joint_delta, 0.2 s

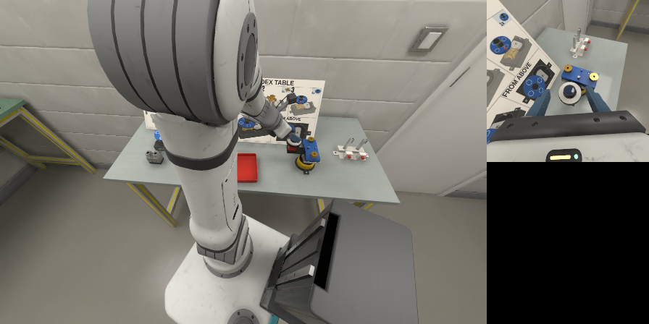R joints 78 -1 137 -75 37 113, 22 -434 189, -47 -56 -68, -76 64 0, 70. Torso joints 407. Base. Head -62 52. Camera -42 85 632, 29 -55 -79, -88 -47 0

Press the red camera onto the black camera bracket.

R454533473509587586500 B500500500
